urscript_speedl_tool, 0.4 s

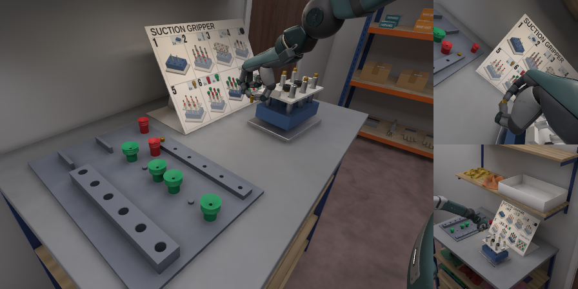R 100 240 595, -4 100 4, -70 -6 71, 2, tips 18 33 106, 19 55 108, 6 45 63. Base. Camera 365, 3 54 84, 100 -5 0

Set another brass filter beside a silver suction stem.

speedl(in_tool([-0.186, -0.066, -0.079, 0.00, -0.02, 0.38]), a=5)
rq_move(255)
set_thumb([0.000, 0.000, 0.000])
set_index([0.000, 0.000, 0.000])
set_middle([0.000, 0.000, 0.000])
set_base([0.000, 0.000, 0.000])
